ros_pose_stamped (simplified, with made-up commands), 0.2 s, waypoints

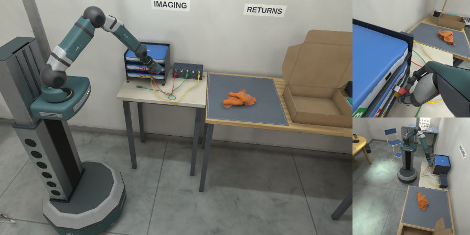R 439 509 901, -29 47 -83, 95 4 -31, 8, tips 20 18 126, 21 42 117, 5 40 64. Base. Camera 739 -951 1740, -7 77 -64, 99 11 2
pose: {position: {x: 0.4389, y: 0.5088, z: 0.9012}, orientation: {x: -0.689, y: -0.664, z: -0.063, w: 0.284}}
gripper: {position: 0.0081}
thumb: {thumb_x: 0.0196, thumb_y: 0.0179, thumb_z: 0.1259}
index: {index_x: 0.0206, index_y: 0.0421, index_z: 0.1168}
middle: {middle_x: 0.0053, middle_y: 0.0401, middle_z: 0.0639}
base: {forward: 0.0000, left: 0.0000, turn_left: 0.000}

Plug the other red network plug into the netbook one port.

pose: {position: {x: 0.4388, y: 0.5120, z: 0.9023}, orientation: {x: -0.688, y: -0.664, z: -0.063, w: 0.284}}
gripper: {position: 0.0000}
thumb: {thumb_x: 0.0203, thumb_y: 0.0275, thumb_z: 0.1245}
index: {index_x: 0.0196, index_y: 0.0368, index_z: 0.1136}
middle: {middle_x: 0.0056, middle_y: 0.0407, middle_z: 0.0643}
base: {forward: 0.0000, left: 0.0000, turn_left: 0.001}
